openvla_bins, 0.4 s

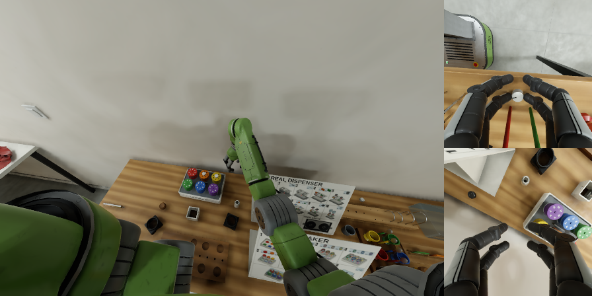R 69 87 759, 0 64 77, -92 29 -24, 32, tips 18 -24 147, 18 24 147, -18 24 147, -18 -24 146. L -494 549 671, 0 64 77, -99 -8 7, 14, tips 18 15 147, 18 -15 146, -18 -18 147, -18 17 147. Base. Camera 882, 0 -64 -77

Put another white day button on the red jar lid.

128 128 128 128 128 128 66 128 128 128 128 128 128 128 128 128 128 128 128 128 126 125 128 128 128 0 128 122 126 128 137 125 128 136 125 128 120 125 128 128 128
